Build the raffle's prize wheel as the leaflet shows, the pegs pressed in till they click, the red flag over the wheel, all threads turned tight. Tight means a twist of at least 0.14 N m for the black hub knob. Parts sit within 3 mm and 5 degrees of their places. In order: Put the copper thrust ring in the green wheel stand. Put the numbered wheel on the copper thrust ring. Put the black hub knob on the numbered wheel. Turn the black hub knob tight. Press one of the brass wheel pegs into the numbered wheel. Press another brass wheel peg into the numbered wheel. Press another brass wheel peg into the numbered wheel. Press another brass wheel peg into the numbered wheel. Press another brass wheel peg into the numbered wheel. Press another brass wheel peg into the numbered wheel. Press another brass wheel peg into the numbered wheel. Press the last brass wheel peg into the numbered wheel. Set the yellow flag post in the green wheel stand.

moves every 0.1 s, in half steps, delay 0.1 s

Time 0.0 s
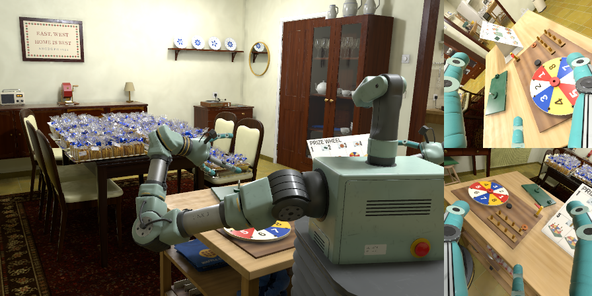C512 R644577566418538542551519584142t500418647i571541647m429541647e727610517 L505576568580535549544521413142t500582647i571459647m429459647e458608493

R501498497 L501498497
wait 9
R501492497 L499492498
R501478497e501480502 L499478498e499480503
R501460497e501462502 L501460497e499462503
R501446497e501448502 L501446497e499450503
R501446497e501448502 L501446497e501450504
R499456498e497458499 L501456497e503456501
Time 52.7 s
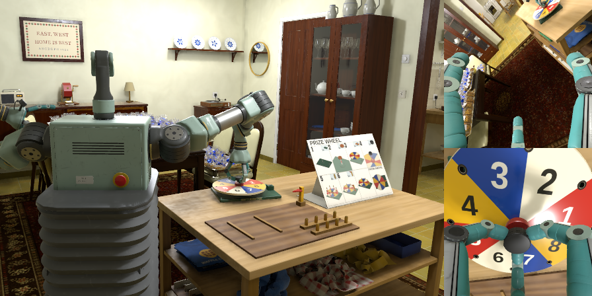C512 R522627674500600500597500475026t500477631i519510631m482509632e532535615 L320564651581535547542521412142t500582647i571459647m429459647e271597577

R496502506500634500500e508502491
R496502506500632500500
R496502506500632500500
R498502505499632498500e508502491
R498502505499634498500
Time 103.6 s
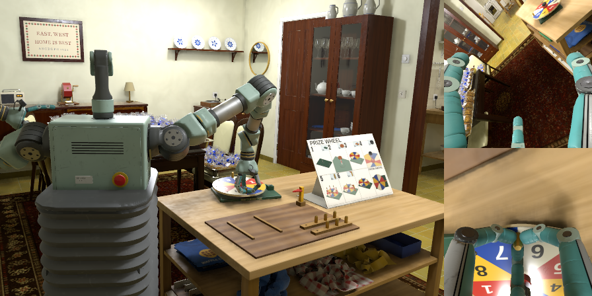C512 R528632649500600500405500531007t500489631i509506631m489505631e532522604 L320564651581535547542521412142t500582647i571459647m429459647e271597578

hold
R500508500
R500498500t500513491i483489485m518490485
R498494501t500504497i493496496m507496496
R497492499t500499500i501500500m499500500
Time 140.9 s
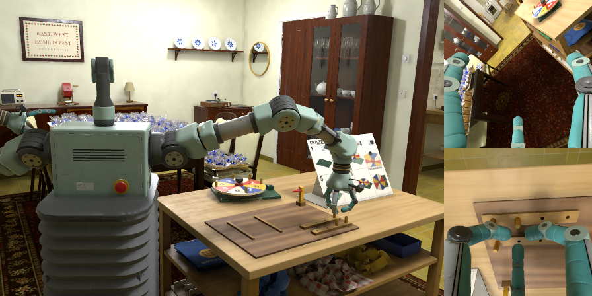C512 R606627583500600500400500501022t500481633i516509632m484509633e546536560 L320569651581535547542521412142t500582647i571459647m429459647e271602578

R496520501
hold
hold
hold
R495520504
R493538504t500504500i496498500m504498500
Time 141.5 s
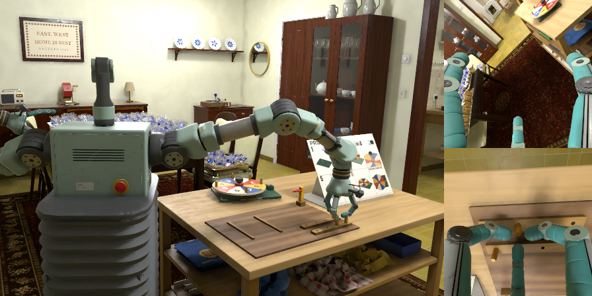C512 R606631583500600500400500502022t500481633i516509632m484509633e547538560 L320569651581535547542521412142t500582647i571459647m429459647e271602578

R493542504t500505500
R496528501t500505500i496498500m505497500
R496514501t500504500i496497500m505497500
Rt500504500i496497500m505497500
Rt500502500i496497500m502499500
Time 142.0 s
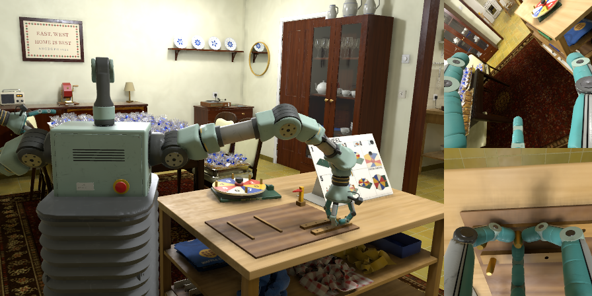C512 R606637583500600500400500502011t500487633i512507633m489507633e548542561 L320569651581535547542521412142t500582647i571459647m429459647e271602578

Rt500506496i491495493m509495493
Rt500513490i483490484m518490483
R496500501t500518484i477487475m524486474
R496488501t500517486i477488477m522487477
R494474502
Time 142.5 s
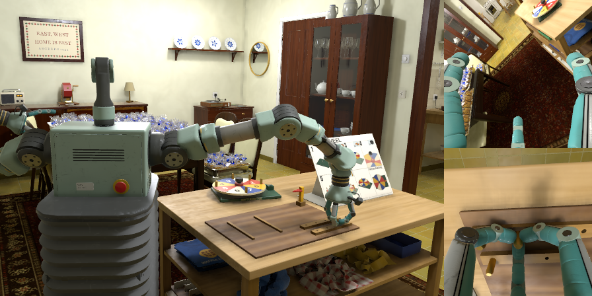C512 R606638584500600500400500502006t500489632i511505632m492506632e548542561 L320569651581535547542521412142t500582647i571459647m429459647e271602578

R494450502
R489430504
R470410517
R445406536
R412424558
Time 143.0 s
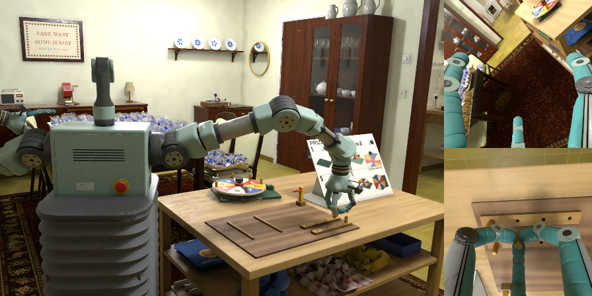C512 R605626584500600500400500502006t500489632i511505632m492506632e545534560 L320569651581535547542521412142t500582647i571459647m429459647e271602578

R386452575
R371478587
R368492590
R368500590
R366502590501500502500i476489477m521485478
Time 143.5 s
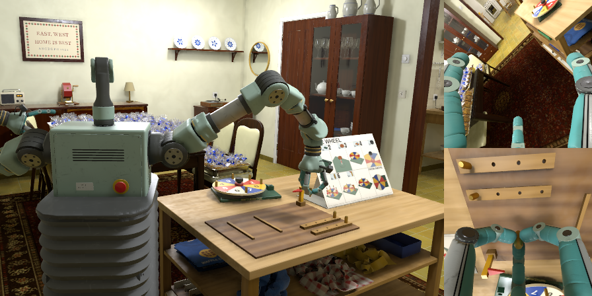C512 R581614601501600500400501501006t500489632i511505632m492506632e536516564 L320569651581535547542521412142t500582647i571459647m429459647e271602578

R366500590
R365500589
R367500588
R368502590
R368502590e478494558
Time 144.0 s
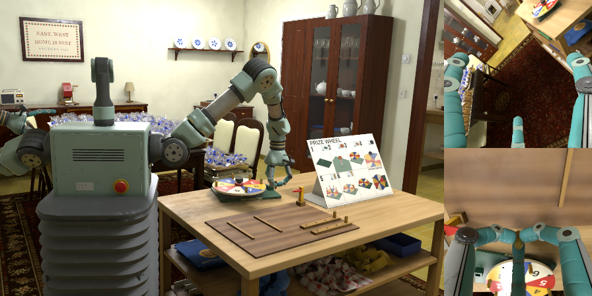C512 R552615621501600499400501501006t500489632i511505632m491506632e527506579 L320569651581535547542521412142t500582647i571459647m429459647e271602578

R368502590501500502500e497510546
R368502590e512526536
R372506589e515534543
R384516580e511540551
R401526568e510542554
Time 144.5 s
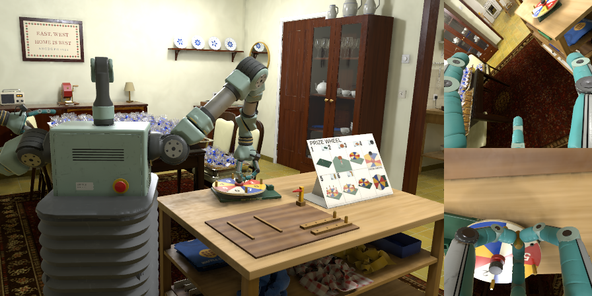C512 R522615642500600499400500501006t500489632i511505632m491506632e522507594 L320569651581535547542521412142t500582647i571459647m429459647e271602578

R432542547e519548542
R459552529e521544531
R484550514
R494538506i476490477m520485478
hold
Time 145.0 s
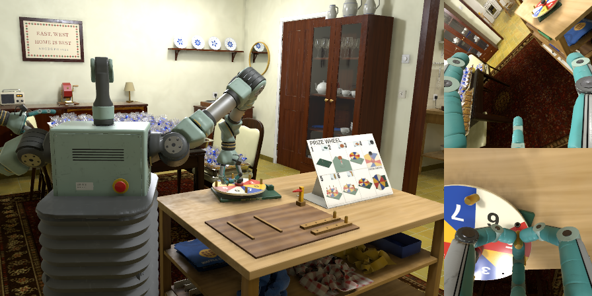C512 R508624652500600499400500501006t500489632i511505632m491506632e523516607 L320569651581535547542521412142t500582647i571459647m429459647e271602578

hold
hold
R499508503
R499514503
R499516503
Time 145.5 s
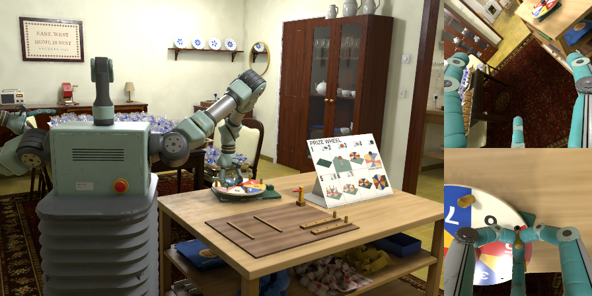C512 R508626652500600500400500501006t500489632i511505632m491506632e523517608 L320569651581535547542521412142t500582647i571459647m429459647e271602578

R499514503
R499512503
R498512501
R496516501
R496520501i475491477m520484478
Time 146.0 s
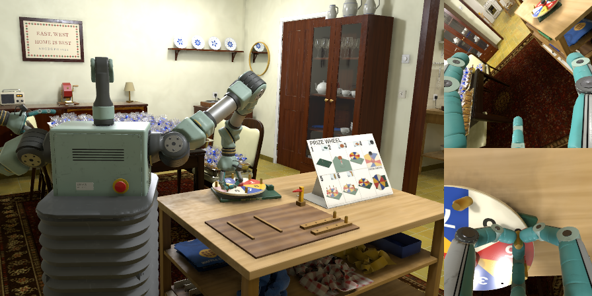C512 R508629652500600500400500501006t500489632i511505632m491506632e523519609 L320569651581535547542521412142t500582647i571459647m429459647e271602578

R497522503
R498524501
R498526501
R498528501
hold
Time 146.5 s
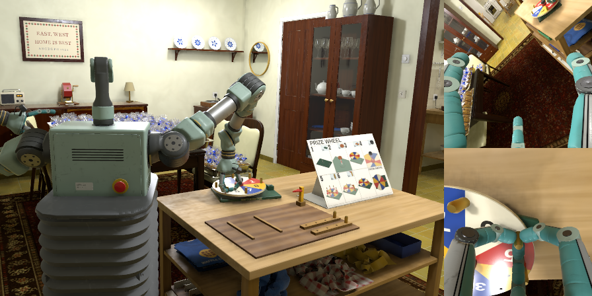C512 R508632652500600500400500501006t500489631i511505632m491506632e523520611 L320569651581535547542521412142t500582647i571459647m429459647e271602578

Ri477488478m522486478
hold
hold
R500510500
R502500499t500513491i482490484m518489484
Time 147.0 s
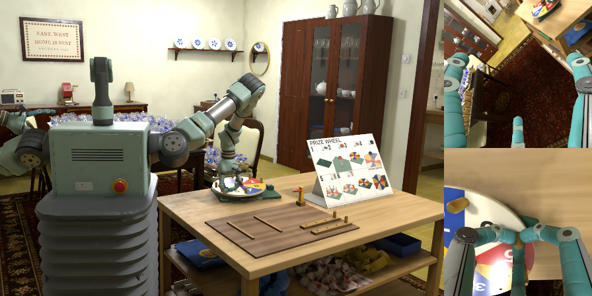C512 R508632652500600501400500501006t500489631i511505632m491506632e523520612 L320569651581535547542521412142t500582647i571459647m429459647e271602578

R502496499t500504497i493496495m507496495
R500494500t500499500i500501500m499500500
Rt500498500i501501500m498501500
R496494501t500497500i502502500m497501500
R496482501t500496500i503502500m497502500
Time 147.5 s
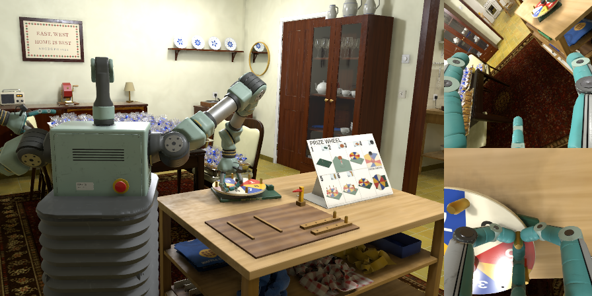C512 R508631652500600500400500501010t500487632i512506632m490507632e524520610 L320569651581535547542521412142t500582647i571459647m429459647e271602578

R500464500t500494500i504503500m494503500
R513440494t500496500
R531428485t500498501
R569436466m499500501
R603456450
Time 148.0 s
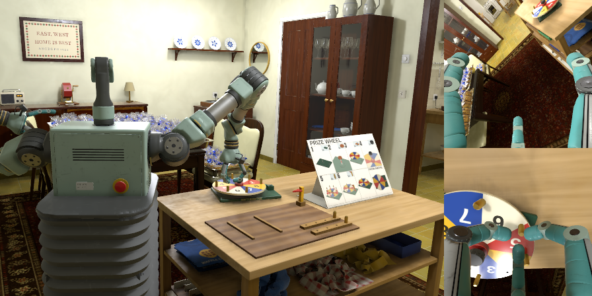C512 R514618649500600500400500501021t500481632i516509632m484510632e526513599 L320569651581535546542521412142t500582647i571459647m429459647e271602578

R627480439499500498500
R637494436
R638502434
R638502434
R638502434
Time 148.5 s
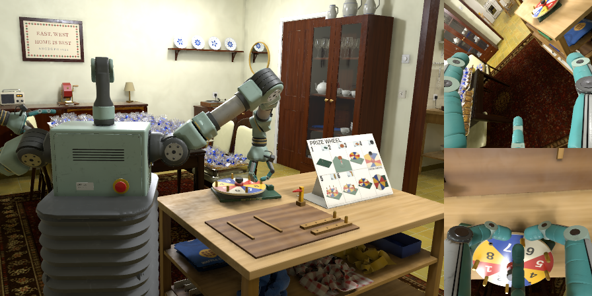C512 R542615635500600501400500501021t500481633i516509632m484510633e534515581 L320569651581535547542521412142t500582647i571459647m429459647e271602578

R638502434
R640504433
R640504433
R638502434
R638502434
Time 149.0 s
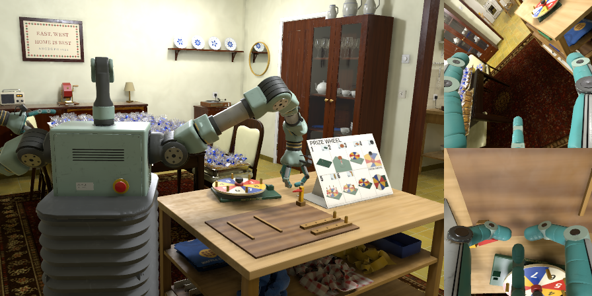C512 R574615619500600501400500501021t500481633i516509632m484510633e539521568 L320569651581535547542521412142t500582647i571459647m429459647e271602578

R636506434
R632516435
R614534444
R589552457
R554564473
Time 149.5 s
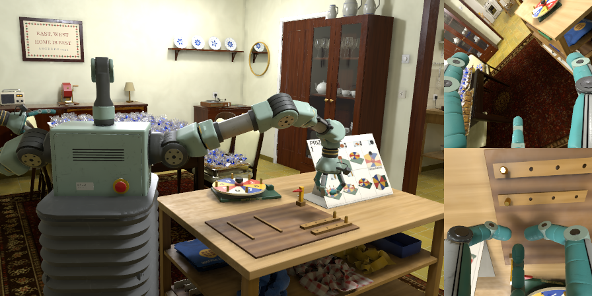C512 R603618604499600501400499502021t500481633i516509632m484510633e546534567 L320569651581535547542521412142t500582647i571459647m429459647e271602578

R527566486
R509554495
R500538500
R496520501
hold
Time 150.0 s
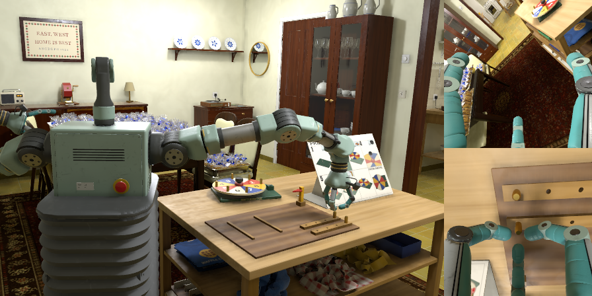C512 R610630601500600500400500501021t500481633i516509632m484510633e549547570 L320569651581535547542521412142t500582647i571459647m429459647e271602578

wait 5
R494500502
R492498503
hold
R494500500
hold
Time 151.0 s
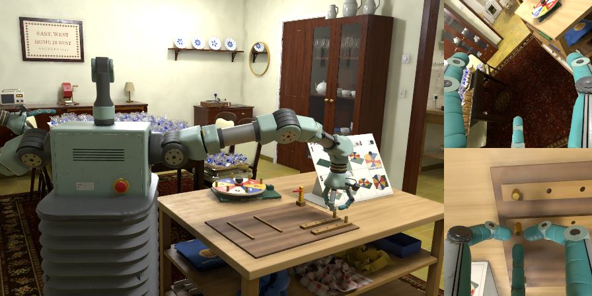C512 R609631602500600500400500501021t500481633i516509632m484510633e549547570 L320569651581535547542521412142t500582647i571459647m429459647e271602578

hold
R494512502
R494522502
R494532502
R496532501t500504500i497499501m504497500
R494528502t500505500i496498501
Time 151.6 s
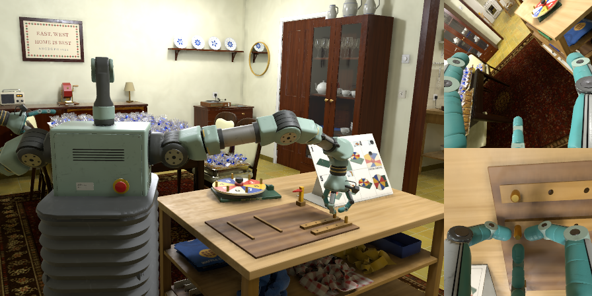C512 R609634601500600500400500501021t500481633i516509632m484510633e550549570 L320569651581535547542521412142t500582647i571459647m429459647e271602578

R494520502t500505500i496498500m505497499
Rt500504500i495498500m505497500
Rt500504500i495498500m505497500
Rt500499500i495497500m501500500
Rt500506495i491495492m509495492
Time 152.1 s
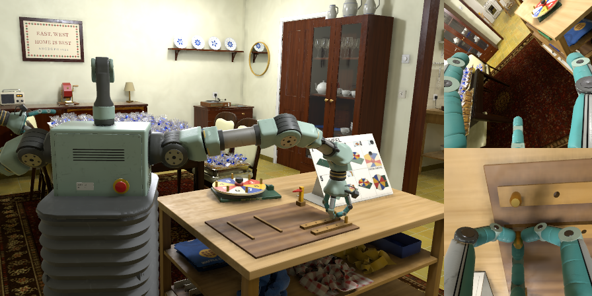C512 R609637602500600500400500501009t500488633i511507633m490506633e550551571 L320569651581535547542521412142t500582647i571459647m429459647e271602578

Rt500513489i483490483m518490483
R496500499t500515489i482490482m519489482
R496490499t500512492i484491486m516490486
R494474500i483492486
R494452502
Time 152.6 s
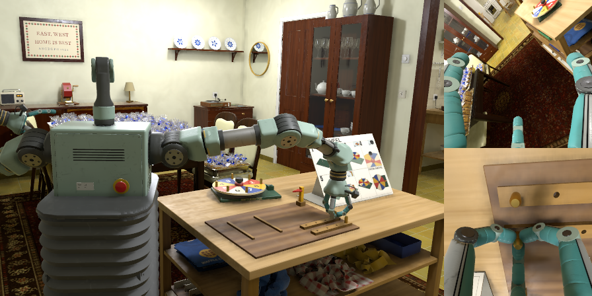C512 R609637601500600500400500501006t500489631i510505632m491506632e550551571 L320569651581535547542521412142t500582647i571459647m429459647e271602578

R491432503
R474414517
R452406533
R421422559e481440494
R397448576
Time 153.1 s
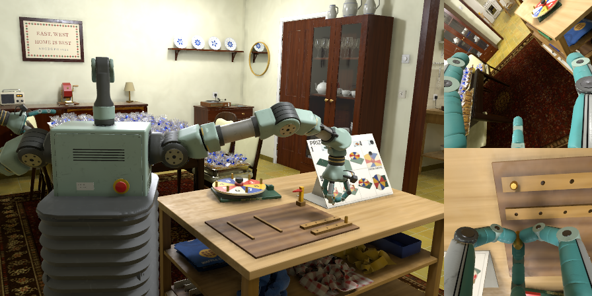C512 R606622604501600500400501501006t500489631i510505632m491506632e547539569 L320569651581535547542521412142t500582647i571459647m429459647e271602578

R382476587
R379490590t500513491i482492484m516488485
R378500593501500502500t500512492i483492485
R378502593t500513491i482492484
R377500591t500514490i480490482m518487482
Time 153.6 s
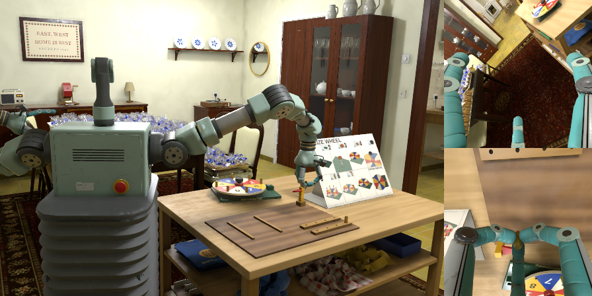C512 R582615623501600500400501501006t500489631i510505632m491506632e542527572 L320569651581535547542521412142t500582647i571459647m429459647e271602578

R377500591t500516488i478489479m520486479
R377500591t500517487i477489478m521485478
R379500592
R379500592
R379502592
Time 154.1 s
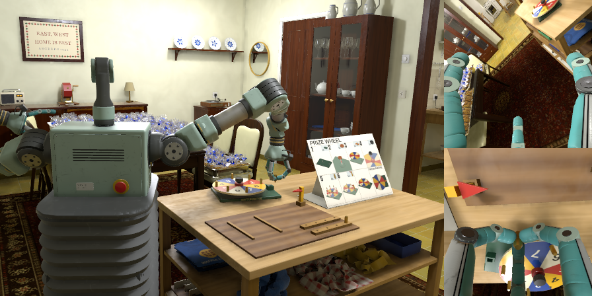C512 R554615644501600500400501501006t500489631i510505632m491506632e538523585 L320569651581535547542521412142t500582647i571459647m429459647e271602578

R379502592
R379500592
R379500592
R379500592
R379502592
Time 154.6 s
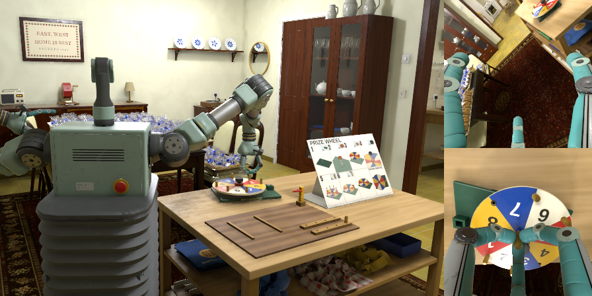C512 R527615665501600499400501501006t500489631i510505632m491506632e527521606 L320569651581535547542521412142t500582647i571459647m429459647e271602578

R381506592e446516578
R393516583e458530569
R410526571e473540558
R440542548e492546539
R467552528e506544523
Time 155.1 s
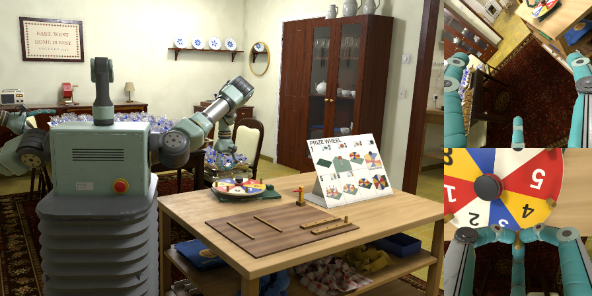C512 R502617684500600499400500501006t500489631i510505632m491506632e513524626 L320569651581535547542521412142t500582647i571459647m429459647e271602578

R487548511
R496536506t500514490i480492482m517486482
Rt500511492i482493485m514487486
R498510501
hold
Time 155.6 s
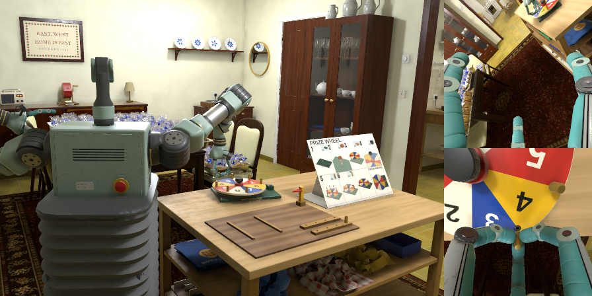C512 R498626687500600500400500501006t500489631i510505632m491506632e512531631 L320569651581535547542521412142t500582647i571459647m429459647e271602578

hold
R499502503
hold
R499508503
R497512503
R499514503
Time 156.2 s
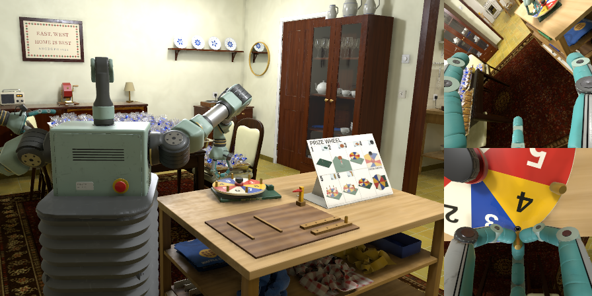C512 R498627687500600500400500501006t500488631i510505632m491505632e512531631 L320569651581535547542521412142t500582647i571459647m429459647e271602578

R499512503
R499512503
R499514503
R497516503
R499520503
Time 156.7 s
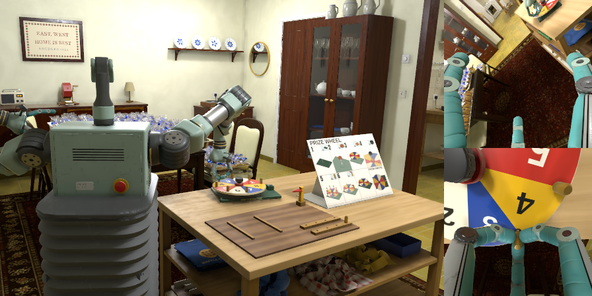C512 R498629687500600500400500501006t500488631i510505632m491505632e512533632 L320569651581535547542521412142t500582647i571459647m429459647e271602578

R498522501
R498524501t500512491i481493484m515486484
R498526501t500514490i479492482m518485482 L497504503
R499528503t500516489i477491479m520485479
Rt500517488i477490478m521484478
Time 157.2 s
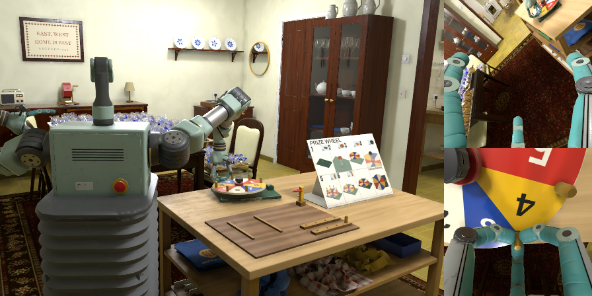C512 R498632687500600501400500501006t500488631i510505632m491505632e512534632 L320569651581535547542521412142t500582647i571459647m429459647e271602578

Rt500517487i478488478m523487477
hold
hold
R500508500
R500500500t500513491i482490485m518490484
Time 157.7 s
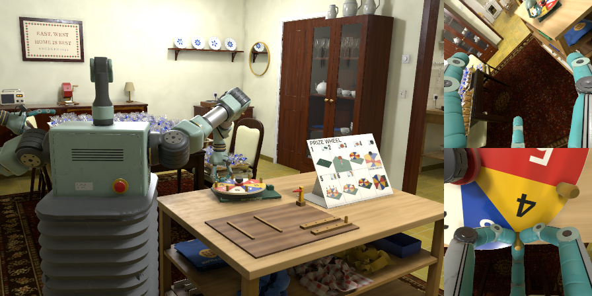C512 R498632688500600501400500501006t500488631i510505631m491505631e512535633 L320569651581535547542521412142t500582647i571459647m429459647e271602578

R500494500t500505497i493496495m507496495
R498492501t500499500i501500500m499500500
Rt500498500i502501500m498501500
R497494499t500496500i502502500m497501500
R498482501t500496500i503502500m497502500
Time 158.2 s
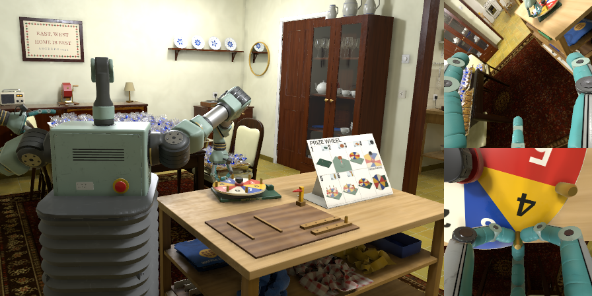C512 R498631688500600500400500501010t500486631i512506632m489506632e512534632 L320569651581535547542521412142t500582647i571459647m429459647e271602578

R500464500t500495500i504503500m494503500
R508440493t500497501m496502501
R524428479
R558436453i501501501
R589456427e583480404
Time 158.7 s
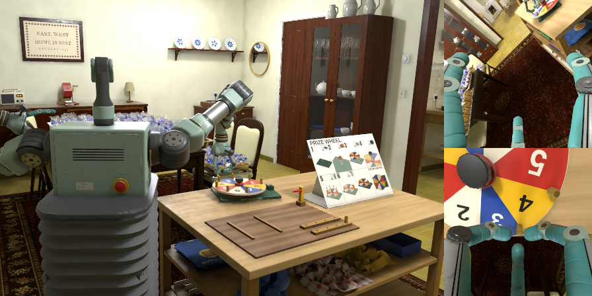C512 R501619685500600501400500501021t500481632i516509632m484509633e513528628 L320569651581535546542521412142t500582647i571459647m429459647e271602578

R611478411e597496388
R616492407e594510385
R615502405
R615504405497500499500
R615504405
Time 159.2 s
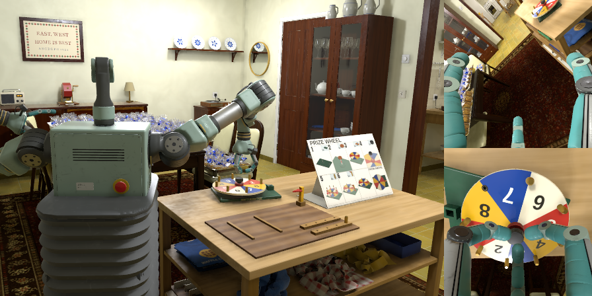C512 R527614664499600501400499501021t500481632i517509633m484509633e531526605 L320569651581535547542521412142t500582647i571459647m429459647e271602578

R616502407
R617504405
R618504407
R620502406
R620502406
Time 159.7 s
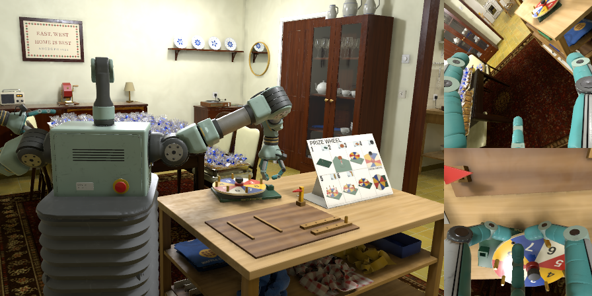C512 R553615642499600501400499501021t500481632i517509633m484509633e542529581 L320569651581535547542521412142t500582647i571459647m429459647e271602578

R621500403
R619500404
R619500404
R619500404
R620500406
